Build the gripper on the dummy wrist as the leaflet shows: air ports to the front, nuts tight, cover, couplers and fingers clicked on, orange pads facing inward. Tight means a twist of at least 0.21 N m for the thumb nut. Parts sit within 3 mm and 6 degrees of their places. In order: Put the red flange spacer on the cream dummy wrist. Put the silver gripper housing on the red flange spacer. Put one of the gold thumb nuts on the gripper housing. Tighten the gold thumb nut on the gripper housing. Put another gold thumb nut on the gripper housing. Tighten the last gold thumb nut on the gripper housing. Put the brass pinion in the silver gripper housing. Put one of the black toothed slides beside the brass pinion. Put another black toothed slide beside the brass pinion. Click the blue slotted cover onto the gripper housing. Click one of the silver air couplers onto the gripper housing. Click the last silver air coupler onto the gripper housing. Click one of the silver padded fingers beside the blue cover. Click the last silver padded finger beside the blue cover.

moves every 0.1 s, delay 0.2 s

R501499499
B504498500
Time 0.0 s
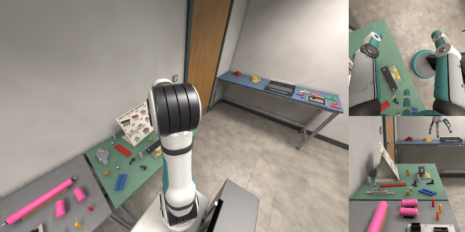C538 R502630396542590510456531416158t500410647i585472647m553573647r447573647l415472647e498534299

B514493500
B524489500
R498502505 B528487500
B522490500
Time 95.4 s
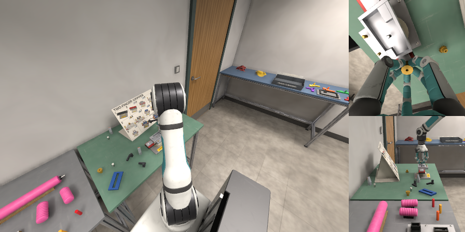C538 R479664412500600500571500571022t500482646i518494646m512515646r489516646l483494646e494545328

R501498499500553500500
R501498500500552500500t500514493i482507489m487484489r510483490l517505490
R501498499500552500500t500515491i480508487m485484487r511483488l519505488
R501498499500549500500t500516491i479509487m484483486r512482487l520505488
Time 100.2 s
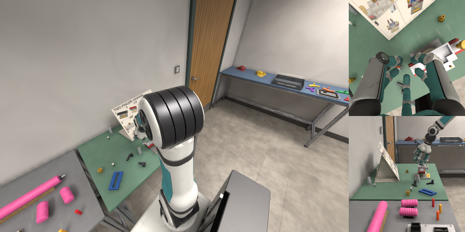C538 R440652382476589539577542452040t500472646i527491647m517522646r483522646l473491646e497533291

R458500467500484500500
R459501467500484500500
R459502467500484499500
R458503468500484499500
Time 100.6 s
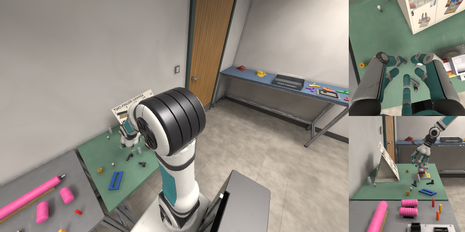C538 R422652367468588535586543472040t500472646i527491647m517522646r483522646l473491646e496532289

R458504468500484499500
R458505468501483499500
R458506467501483500500
R459507468501484500500
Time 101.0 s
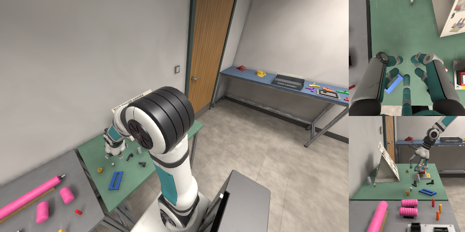C538 R404654353462588528591541494040t500472646i527491647m517522646r483522646l473491646e491533291

R461510469501485499500
R469520476501488499500
R479529484500492500500
R490527492
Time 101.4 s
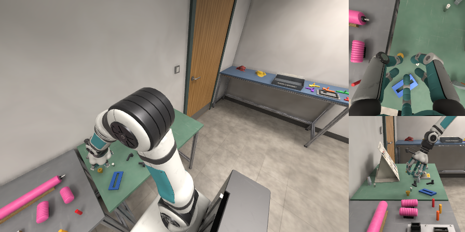C538 R387659340458588522591539515040t500472646i527491647m517522646r483522646l473491646e481535294

R498518497
R501508500500499500500
hold
hold
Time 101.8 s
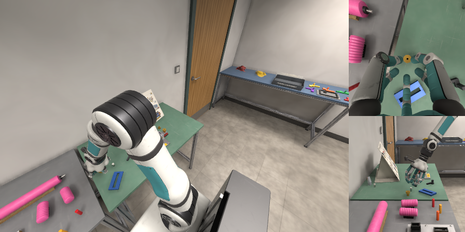C538 R384668338458588520590539518040t500472646i527491647m517522646r483522646l473491646e474538296

hold
hold
hold
R502499501
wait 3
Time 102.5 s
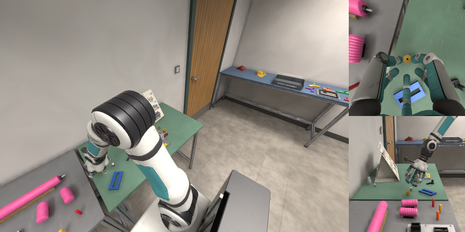C538 R384668338458588520590539518040t500472646i527491647m517522646r483522646l473491646e474538296

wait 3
R500502501498500496500
R497505503496500491500
R493508504493500486500
R491511505491501482500
R490513506491501480500
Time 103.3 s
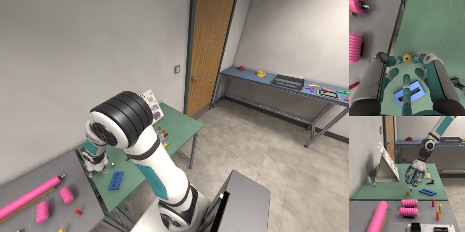C538 R383670339466593516593531517040t500472646i527491647m517522646r483522646l473491646e468541299

R491514506491500481500
R493516504493500485500
R496518502495500490500
R499516501
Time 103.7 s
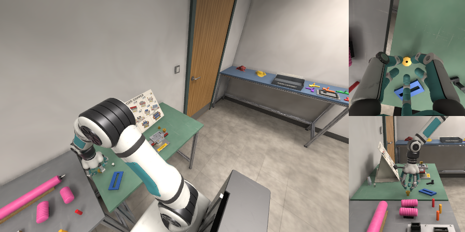C538 R380677341494600503599506514040t500472646i527491647m517522646r483522646l473491646e454551306

R501511501
R501505500
hold
R501499500500500500500
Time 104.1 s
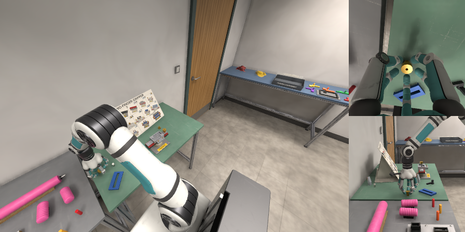C538 R379683341500600500599500514040t500472646i527491647m517522646r483522646l473491646e450555308

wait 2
Rt500501500i498501500m499499500r501499500l501500500
Rt500505500i495502500m497497500r503497500l505502500
Rt500508500i492503500m495494500r505494500l508503500
Rt500510500i490503500m494492500r506492500l510503500
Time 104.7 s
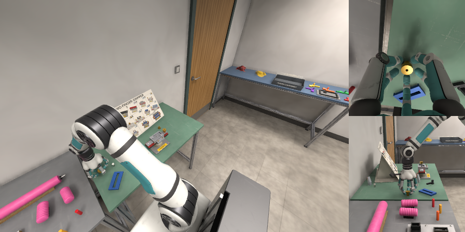C538 R379683341500600500599500514037t500473646i525492647m516521646r484522646l474492647e449555308

Rt500502500i497501499m499499499r501498499l502501499
Rt500504498i493502497m496495497r504495497l506502497
Rt500506496i489503493m494492494r506492494l510503494
Rt500508496i488504493m493490494r507490494l512504494
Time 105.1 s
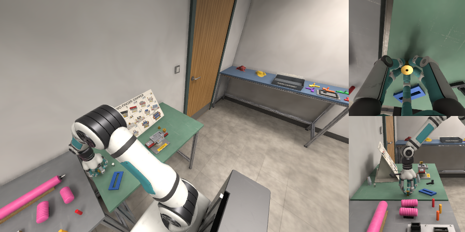C538 R379683341500600500599500514026t500480646i519494647m512517646r488517646l480494646e450555308

Ri489504494m494491495r506491495
Rt500506497
hold
hold
R501490500
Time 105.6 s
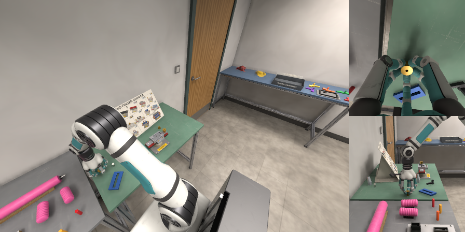C538 R379683341500600500599500514023t500481645i518494646m511516645r488516645l481494646e450555308

R503482501500499501500
R513480506503492505500
R524483512506484510500
R532485517510477513500
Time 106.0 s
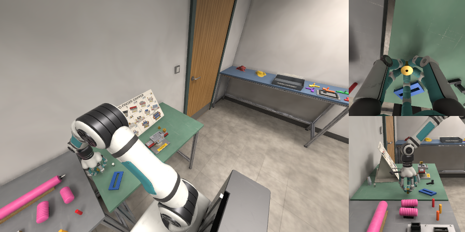C538 R382677343495600503597504522023t500481645i518494646m511516645r488516645l481494646e454551306

R536487519514474513500
R539489520517472511500
R541489521519471508500
R541488522519472503500
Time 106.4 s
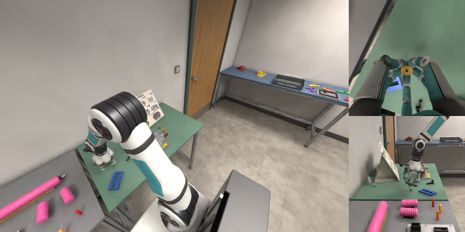C538 R397672351473595518579511560023t500481645i518494646m511516645r488516645l481494646e471540302

R541488522518473499500
R542488524518472494500
R544487526517470489500
R544487525514470485500
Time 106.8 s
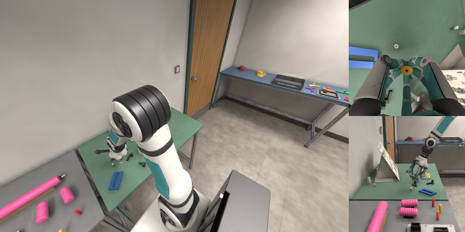C538 R412667360466590529552493585023t500481645i518494646m511516645r488516645l481494646e485535298

R542488524510472482500
R539488524505473481500
R537488524499474480500
R535488523494474479500
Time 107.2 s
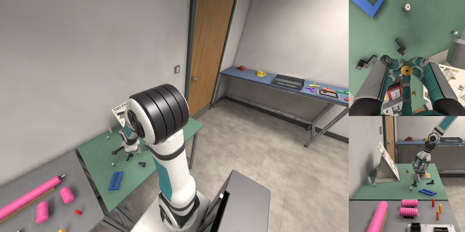C538 R429662371475592529508472596023t500481645i518494646m511516645r488516645l481494646e492534296

R534489523490474480500
R532490522488475483500
R530491519487477486500i491505495m495491495
R524496515488481489500
